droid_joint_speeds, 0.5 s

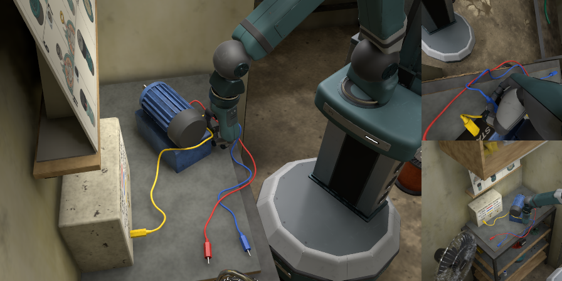R joints 13 13 113 45 -109, 498 -142 39, 19 -63 -75, 2 77 -64, 0, tips 19 37 105, 18 57 109, 7 45 62. Torso joints 480. Base. Camera 948 383 781, -44 -50 -74, -75 66 0

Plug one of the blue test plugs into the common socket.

[0.01, -0.02, 0.01, 0.00, -0.01, 1.00, 0.000, 0.000, 0.000, 0.000, 0.000, 0.000, 0.000, 0.000, 0.000, 0.000, 0.000, 0.000, 0.000]
